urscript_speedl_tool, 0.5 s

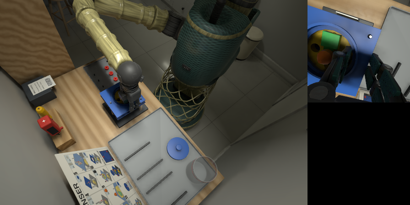R -41 735 381, 0 100 0, 62 0 -78, 39. Camera 879, 8 88 47, 100 -9 0

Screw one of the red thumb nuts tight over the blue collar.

speedl(in_tool([0.001, 0.000, -0.008, 0.00, 0.00, 0.00]), a=5)
rq_move(141)
